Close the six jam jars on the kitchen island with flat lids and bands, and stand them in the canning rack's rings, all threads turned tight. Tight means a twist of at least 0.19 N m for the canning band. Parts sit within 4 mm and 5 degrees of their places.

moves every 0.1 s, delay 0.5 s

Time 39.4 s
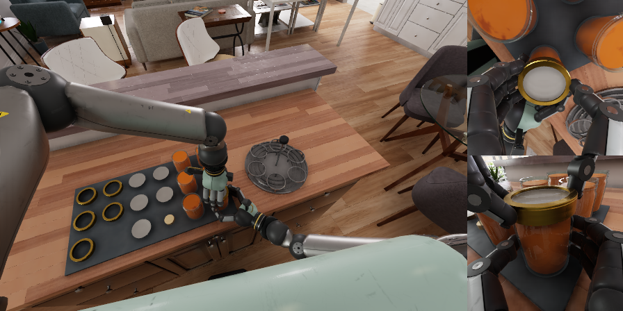C554 R490672323417513554554500584063t500459645i523540647m500539647r477539647e610619267 L488656325499600500529500596066t500541645i523465646m500458647r477463647e428546308

L498500497500551500500
L498500498500545500500e511485497
L498500498500538500500
L498500497499530500500e503496499
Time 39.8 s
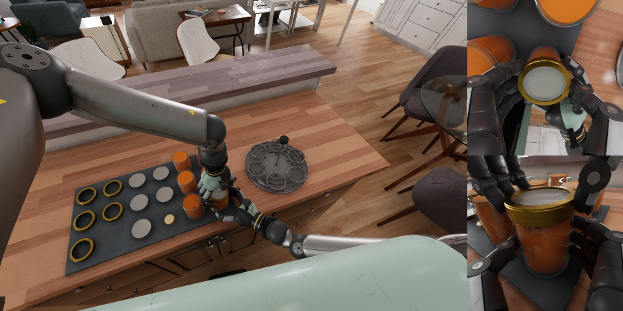C554 R490672323417513554554500584063t500459645i523540647m500539647r477539647e610619267 L488656326500600500592500540066t500541645i523465646m500458647r477463647e432539308

L499499499500523500500i500511499r500506499e496504501
L499499500500518499500
L500500501500512499500i500515498r500501500
hold
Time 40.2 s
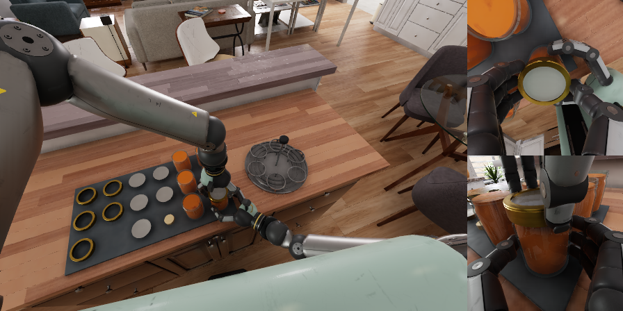C554 R490671323417513555555500583063t500458645i523539646m500539646r477538646e610619267 L488656326500600501594500465066t500541645i523466646m500458647r477464647e437532307

hold
Rt500524496i500487499m500487499r500488499 L501499500500501500500t500486498i500512499m500508500
Rt500508499i500496500m500496500r500496500 Lt500495500i500504500m500503500
R498500497500498499500t500499500i500501500m500501500r500501500 L501500500501500499500t500501500i500499500m500499500r500500499
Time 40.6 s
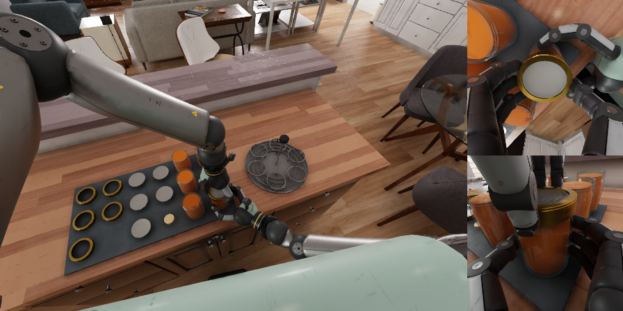C554 R490671324418513556556500583063t500458645i523539646m500539646r477538646e610619267 L488655325500600500578500437065t500541645i523462647m500458647r477469646e437531307

Lr500499500
R498500497500499500500t500499500 L501499500500500499500t500501500i500499500m500499500
Rt500499500i500500501m500500501r500501500 Li500499500m500499500r500499500
Rt500497500i500502500m500502500r500502500 L500499500500499500500t500503500i500497500m500497500r500497500
